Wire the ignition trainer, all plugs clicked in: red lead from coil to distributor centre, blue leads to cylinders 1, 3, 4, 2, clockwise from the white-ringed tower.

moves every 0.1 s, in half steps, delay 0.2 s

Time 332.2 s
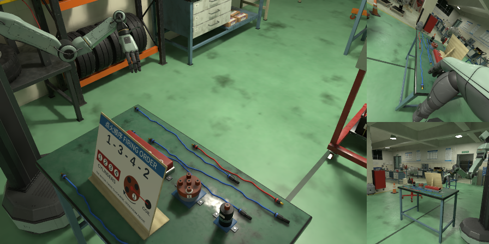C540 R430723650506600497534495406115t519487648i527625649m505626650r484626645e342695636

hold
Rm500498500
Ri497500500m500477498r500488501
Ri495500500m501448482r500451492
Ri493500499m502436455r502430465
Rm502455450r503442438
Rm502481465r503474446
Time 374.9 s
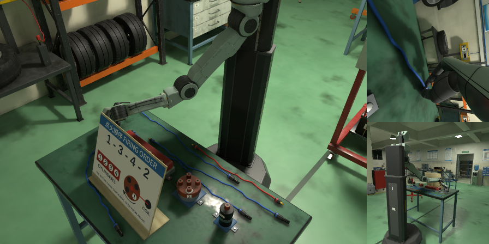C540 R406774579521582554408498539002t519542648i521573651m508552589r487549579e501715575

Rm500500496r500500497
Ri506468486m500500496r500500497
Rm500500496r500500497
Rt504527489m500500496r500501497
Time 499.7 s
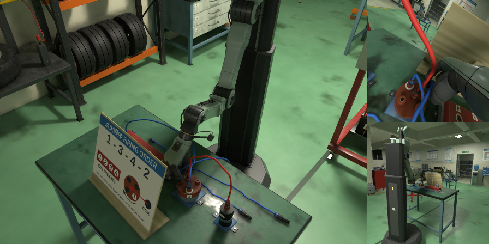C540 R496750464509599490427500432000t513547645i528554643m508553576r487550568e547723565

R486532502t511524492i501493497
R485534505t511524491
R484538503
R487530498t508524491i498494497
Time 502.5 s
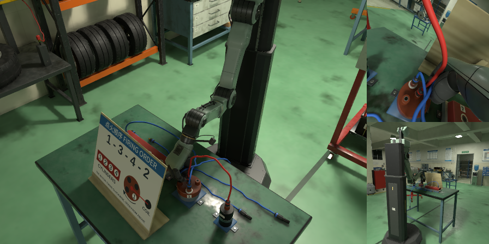C540 R497754463509599490427500432000t511546646i525550643m508554575r487552568e548723565

hold
hold
hold
hold
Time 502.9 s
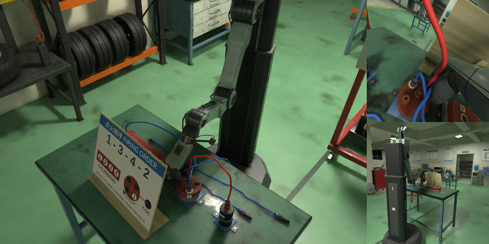C540 R497754463509599490427500432000t511546646i525550643m508554575r487552568e548723565

hold
hold
hold
hold
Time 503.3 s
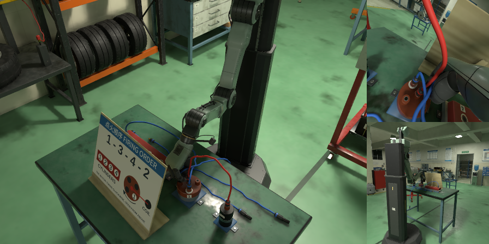C540 R497754463509599490427500432000t511546646i525550643m508554575r487552568e548723565

hold
hold
hold
R492508500
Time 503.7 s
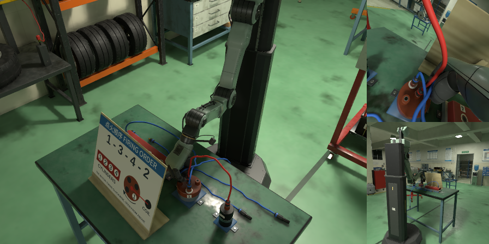C540 R497754463509599490427500432000t511546646i525550643m508554575r487552568e548723565

R499502498t511526490i501492496
R499500498t510517495i500499500m500500504r500499502
Rt509501500i498514505m500498509r500497508
Rt508489502i497524506m500499508r500499508
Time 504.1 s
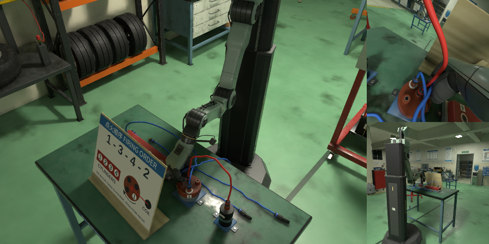C540 R497754463509599490426500433000t511547646i525552644m508554575r487552568e548724565

R498502499t508487503i496525506m500500508r500497508
R496504499500500500500t506487502i496522504m499501511r500499506
Rt506489502i496515502m499502512
R502504499t504492501i498503500
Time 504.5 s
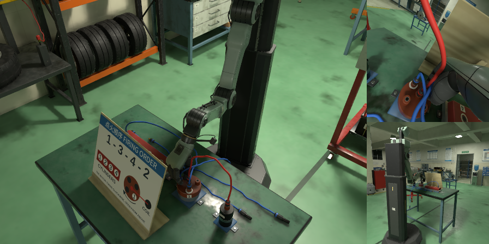C540 R497753463509599490426499432008t518538648i521578650m508552586r487548578e548724566

R504502499t504493501i500496499m500502505
R501494502i501494499
R495486504t502498501m500500499
R490480503t500504500i500495500m500499496
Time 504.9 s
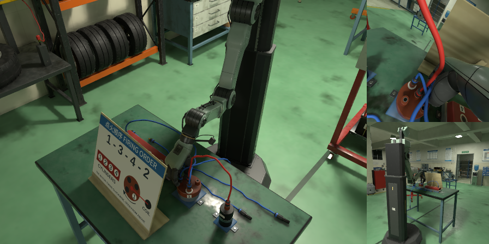C540 R496753463509599490426500432014t520533649i521579650m508554595r487549580e548723565

R487480504t500509498i501494498m500499495r500500499
R490490503t500518495i502484495m500499496r500500496
R496498501t502523492i504479492m500499496
Rt501519494i502484495m500499496r500500496
